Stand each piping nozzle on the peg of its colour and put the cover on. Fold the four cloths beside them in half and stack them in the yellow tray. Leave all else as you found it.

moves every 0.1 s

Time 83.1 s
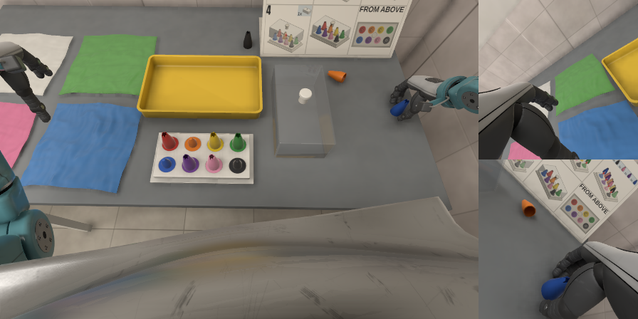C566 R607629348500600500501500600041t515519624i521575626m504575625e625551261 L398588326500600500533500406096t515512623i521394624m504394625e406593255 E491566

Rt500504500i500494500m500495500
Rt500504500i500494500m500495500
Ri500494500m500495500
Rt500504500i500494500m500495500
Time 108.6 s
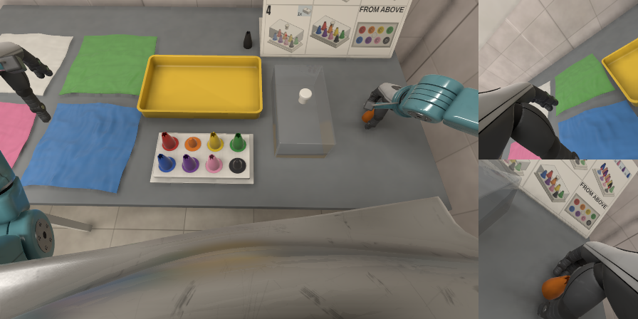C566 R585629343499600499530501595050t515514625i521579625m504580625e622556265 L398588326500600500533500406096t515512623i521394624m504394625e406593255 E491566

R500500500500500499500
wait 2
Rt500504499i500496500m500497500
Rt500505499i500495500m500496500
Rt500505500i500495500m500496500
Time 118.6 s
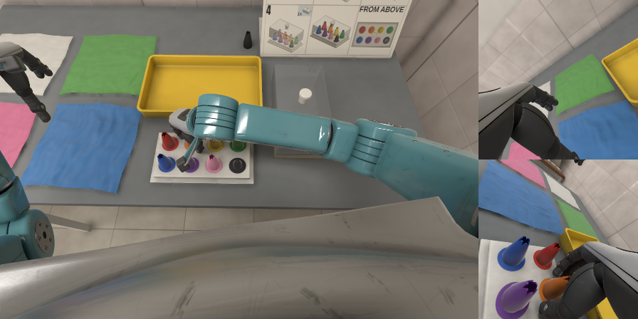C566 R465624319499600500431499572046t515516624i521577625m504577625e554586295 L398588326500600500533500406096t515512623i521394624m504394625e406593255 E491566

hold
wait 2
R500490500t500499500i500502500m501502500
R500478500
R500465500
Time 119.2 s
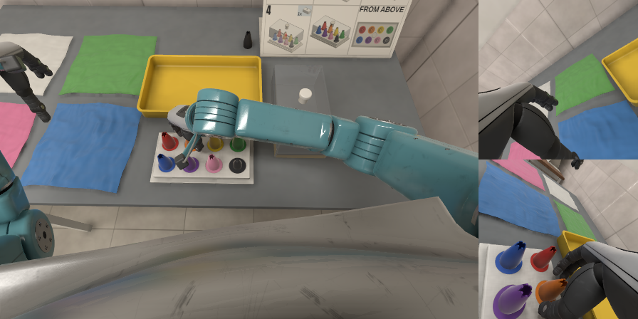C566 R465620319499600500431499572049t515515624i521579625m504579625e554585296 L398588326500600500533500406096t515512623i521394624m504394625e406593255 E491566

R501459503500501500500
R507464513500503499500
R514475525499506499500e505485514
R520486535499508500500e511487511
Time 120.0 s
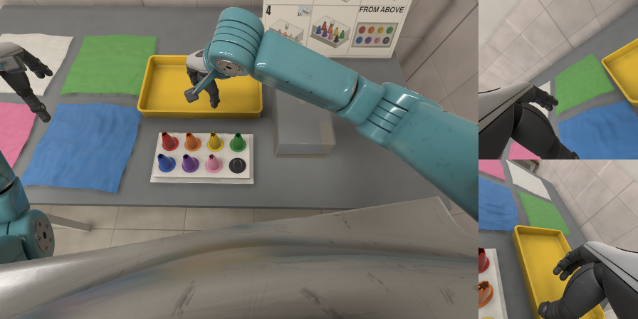C566 R476603339500600499444501583049t515515624i521579625m505579625e559575304 L398588326500600500533500406096t515512623i521394624m504394625e406593255 E491566

R521501541502510497500
R521502541502511496500
R520503541502512495500
R518503541503512494500
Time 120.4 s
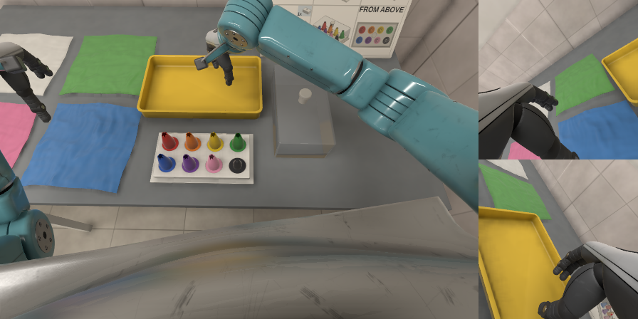C566 R486604359506600501459502591049t515515624i521579625m505579625e558572307 L398588326500600500533500406096t515512623i521394624m504394625e406593255 E491566

R518503541503511494500
R519504541502511494500
R519504541502511494500
R516503537503510495500
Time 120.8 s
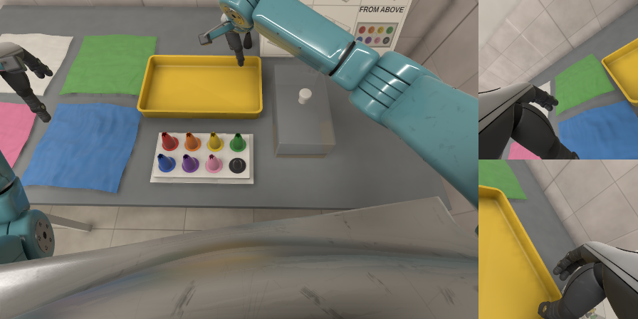C566 R493605375514599502473502596049t515515624i521579625m505579625e552566310 L398588326500600500533500406096t515512623i521394624m504394625e406593255 E491566

R514503532503509496500
R511502524502506497500
R507501517501504497500
R504501509
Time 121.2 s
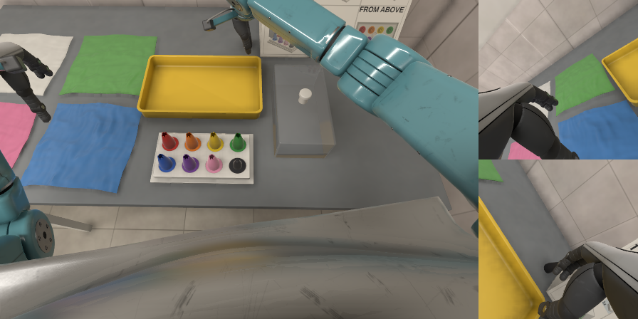C566 R500606388520598502485501599049t515515624i521579625m505579625e546561312 L398588326500600500533500406096t515512623i521394624m504394625e406593255 E491566

R501501502501501500500
hold
hold
R500500500
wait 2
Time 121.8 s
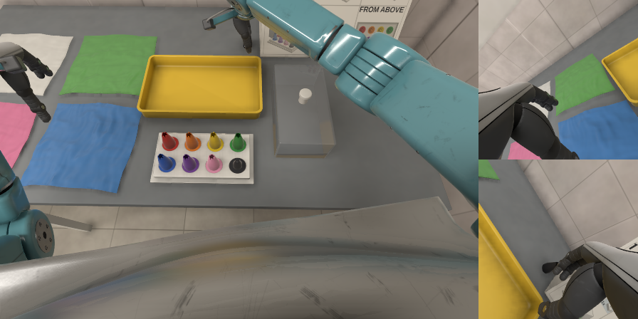C566 R500607388520598503486500599049t515515624i521579625m505579625e546561312 L398588326500600500533500406096t515512623i521394624m504394625e406593255 E491566

R502500500 B500500501
R504500500 B500500503
R507500500500501500500 B500500505
R509500500500502500500e508499502 B500500507
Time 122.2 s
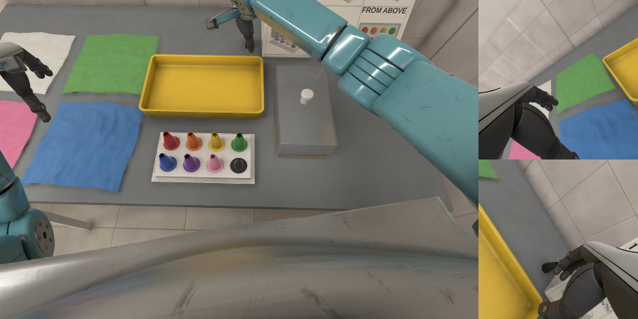C566 R502607388520598502487500599049t515515624i521579625m505579625e548562312 L398588326500600500533500406096t515512623i521394624m504394625e406593256 E491566

R511500499500502500500 B500500509
R513500499500502500500 B500500511
R515500499500503500500 B501500513
R518500499500503500500 B501500515
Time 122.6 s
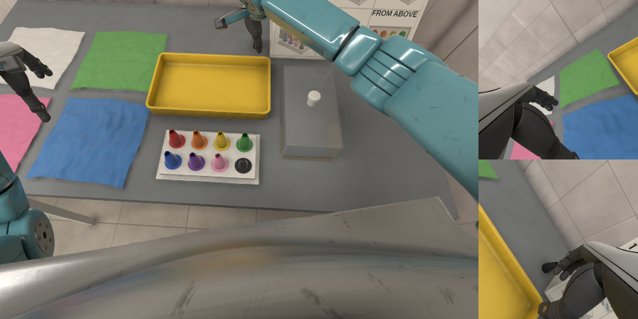C566 R508606388521598502491500600049t515515624i521579625m505579625e553562312 L398588326500600500533500406096t515512623i521394624m504394625e406593256 E491566

R520500498500503500500 B500500516
R522500498500504500500 B500500517
R523500497500504500500 B500500519
R524500497499504500500 B501500520
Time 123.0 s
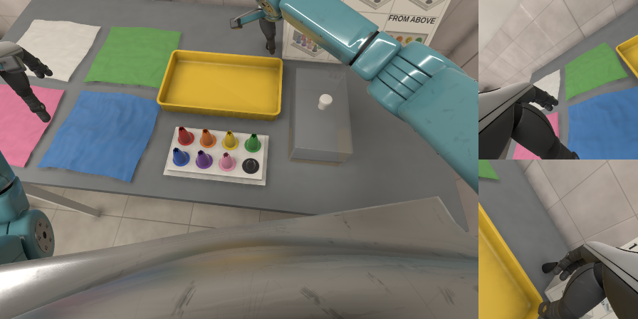C566 R517607387521598501496500600049t515515624i521579625m505579625e561564310 L398588326500600500533500406096t515512623i521394624m504394625e406593256 E491566

R526500496499505500500 B501500521
R527500496500505500500 B500500522
R527500495500505500500 B500500523
R527500494500505500500 B501500523
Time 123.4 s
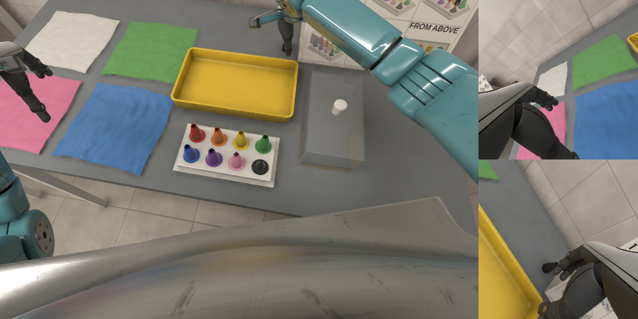C566 R529606385520598499504500600049t515515624i521579625m505579625e569566308 L398588326500600500533500406096t515512623i521394624m504394625e406593256 E491566

R528501494500505499500e522500494 B501500523
R528500494500505499500 B500500523
R527499493500505500500 B500500523
R527500492500504500500 B501500522
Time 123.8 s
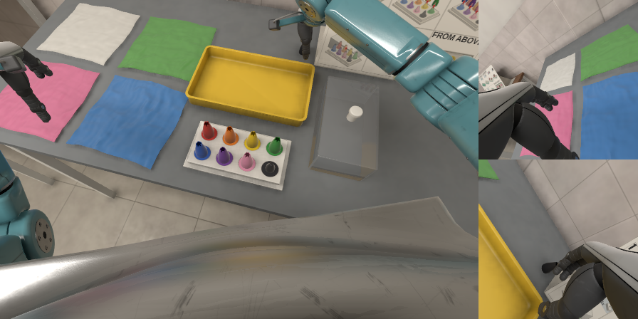C566 R541606382521598498511500599049t515515624i521579625m505579625e578566305 L398588326500600500533500406096t515512623i521394624m504394625e406593256 E491566

R526501492500504500500 B501500522
R525501493499505500500 B500500522
R524500492499505500500 B500500521
R523499492500504500500 B500500519
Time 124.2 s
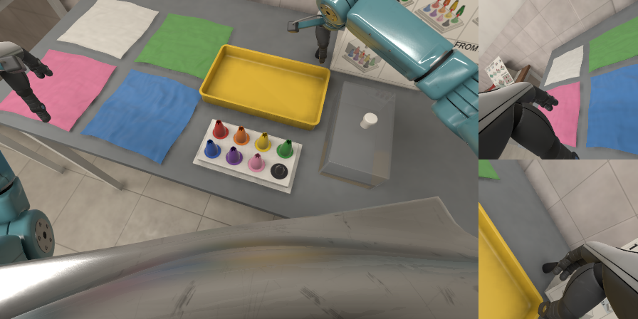C566 R552606379521598496517500598049t515515624i521579625m505579625e586567302 L398588326500600500533500406096t515512623i521394624m504394625e406593256 E491566

R522500492500504500500 B501500518
R519500493500504500500 B501500517
R517500493500503500500 B500500516
R516500493500503500500 B500500514
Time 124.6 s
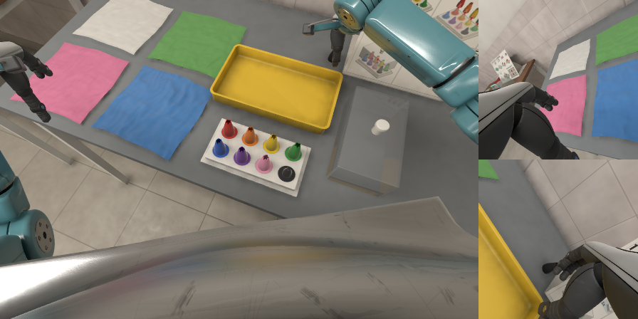C566 R559607376520598495522500598049t515515624i521579625m505579625e592567298 L398588326500600500533500406096t515512623i521394624m504394625e406593255 E491566

R514500494 B500500512
R511501495500502500500 B500500510
R509500496500502500500 B500500508
R507500497e506496498 B501500506
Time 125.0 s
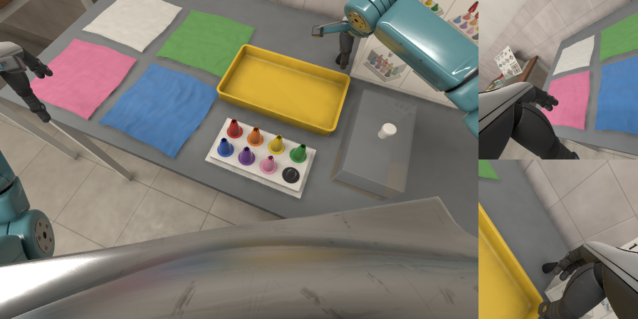C566 R564607373520598495525500597049t515515624i521579625m505579625e595566296 L398588326500600500533500406096t515512623i521394624m504394625e406593256 E491566

R505500498 B500500504
B500500503
R501500499500501500500
hold
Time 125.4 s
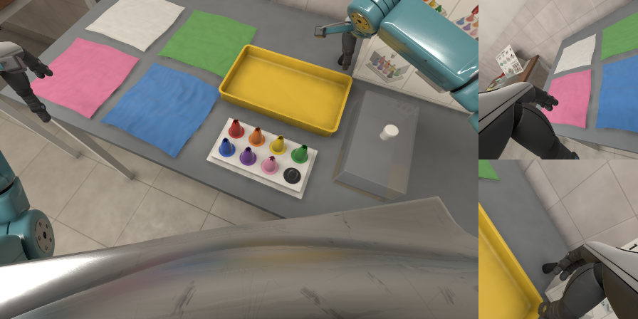C566 R565607373520598495526500597049t515515624i521579625m505579625e597566296 L398588326500600500533500406096t515512623i521394624m504394625e406593255 E491566

hold
hold
hold
R503501507
R506502515
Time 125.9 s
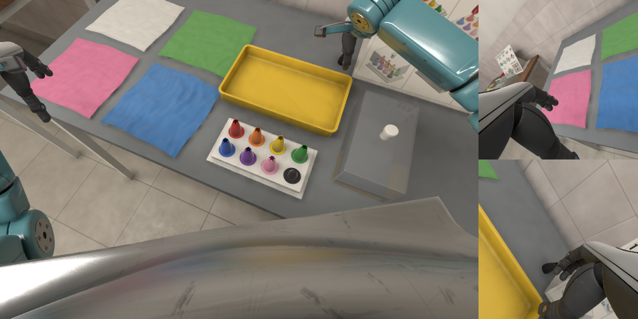C566 R565607373520598495526500597049t515515624i521579625m505579625e596565296 L398588326500600500533500406096t515512623i521394624m504394625e406593255 E491566

R509502523
R511503527
R512503530
R512504530
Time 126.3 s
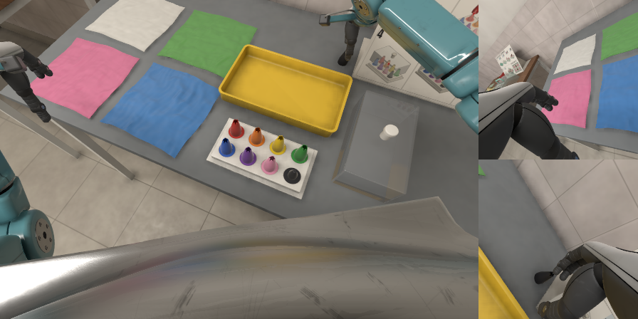C566 R570608385520598494526501597049t515515624i521579625m505579625e591564301 L398588326500600500533500406096t515512623i521394624m504394625e406593255 E491566

R512507529
R512512526
R511517518
R509519511
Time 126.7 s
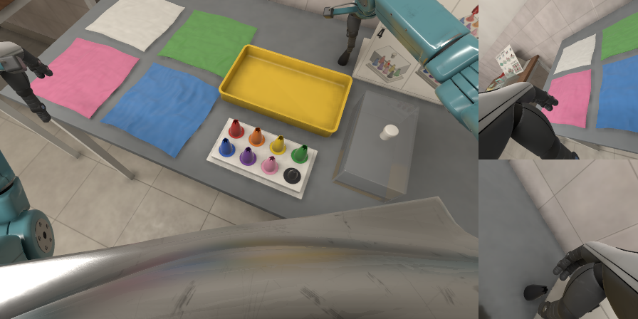C566 R575613395520598494526501597049t515515624i521579625m505579625e584562305 L398588326500600500533500406096t515512623i521394624m504394625e406593255 E491566

R506516506
R504512503
R502507501
hold
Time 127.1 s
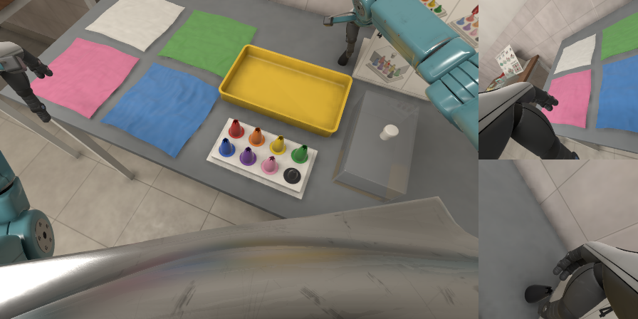C566 R577618397520598494526500597049t515515624i521579625m505579625e581563306 L398588326500600500533500406096t515512623i521394624m504394625e406593255 E491566

hold
hold
R500503499
R500505499
R500506500
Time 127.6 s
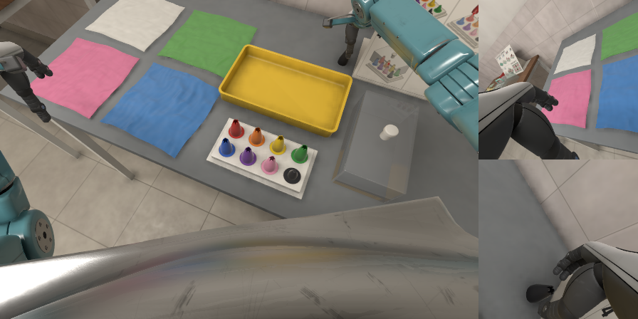C566 R577619397520598495526500597049t515515624i521579625m505579625e581564306 L398588326500600500533500406096t515512623i521394624m504394625e406593255 E491566

R500506500
R500506500
R500506500
R500506500
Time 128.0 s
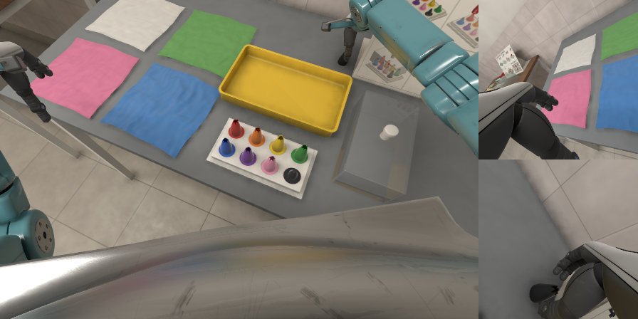C566 R577622397520598495526500597049t515515624i521579625m505579625e580564306 L398588326500600500533500406096t515512623i521394624m504394625e406593255 E491566

R501506500
R501506500
R500506499
R500506499
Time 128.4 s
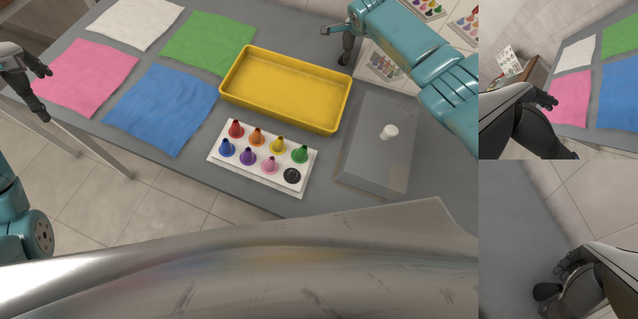C566 R577624397520598494526500597049t515515624i521579625m505579625e579565306 L398588326500600500533500406096t515512623i521394624m504394625e406593255 E491566

R500505500
R500505500
R500506500
R500506500
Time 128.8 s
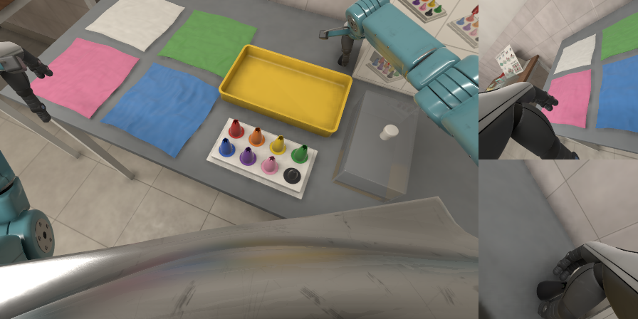C566 R577626397520598494526500597049t515515624i521579625m505579625e578566306 L398588326500600500533500406096t515512623i521394624m504394625e406593255 E491566

R500506500
R501505500
R500503500
hold
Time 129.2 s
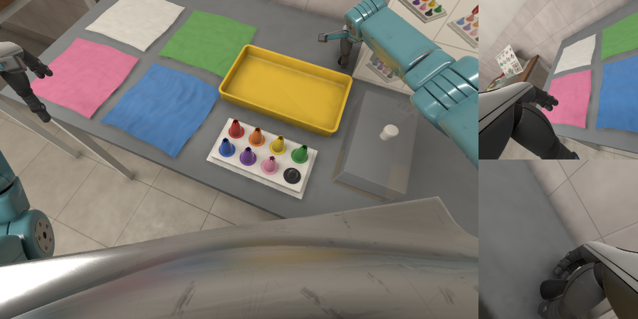C566 R577629397520598495526500597049t515515624i521579625m505579625e577566306 L398588326500600500533500406096t515512623i521394624m504394625e406593255 E491566

hold
Rt500501500i500499500
Rt500505500i500495500m500495500
hold
Rt500505500i500495500
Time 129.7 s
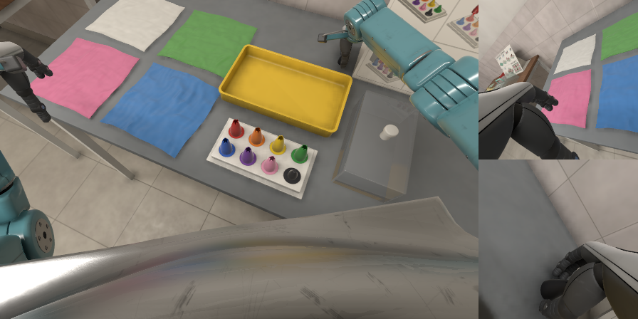C566 R577629397520598495526500597041t515519624i521575625m505575625e577566306 L398588326500600500533500406096t515512623i521394624m504394625e406593255 E491566

Rt500504500i500495500m500495500
Rt500503500i500495500
Rt500503500i500495500m500496500
Rt500504500i500495500m500496500
